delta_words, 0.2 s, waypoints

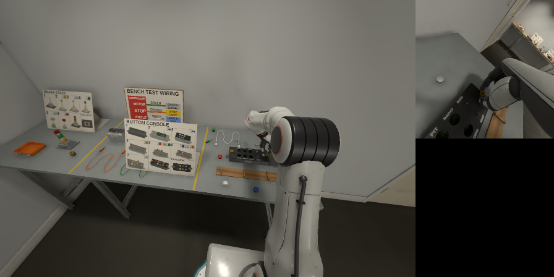R 365 651 612, 2 100 0, 100 -2 4, 6, tips 15 46 177, 27 82 178, 10 64 98, -14 59 89, -31 57 80. Base. Head 8 41. Camera 1578, 0 66 75, 100 0 0

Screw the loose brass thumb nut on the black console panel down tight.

R right 0 close 6t511512497i497491497m500500499r500500500l500500500 B500500500 E499500
